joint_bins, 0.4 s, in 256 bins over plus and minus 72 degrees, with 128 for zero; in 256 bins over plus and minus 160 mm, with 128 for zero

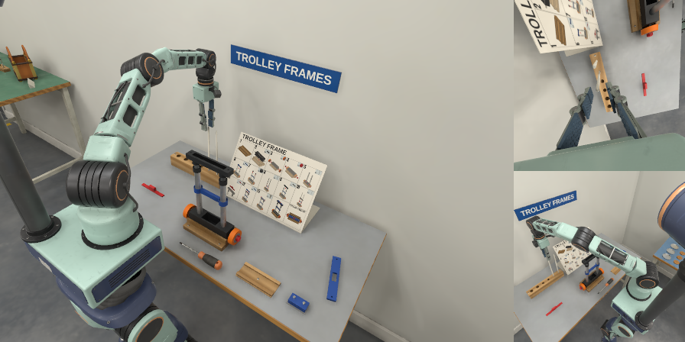R joints -32 61 -32 48 28 77 99, 660 224 310, 0 -1 -100, -100 1 0, 32. Torso joints 436. Base. Camera -261 -598 974, 69 41 -60, 55 -83 6

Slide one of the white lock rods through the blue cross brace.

128 128 128 129 128 126 128 60 128 128 128 128
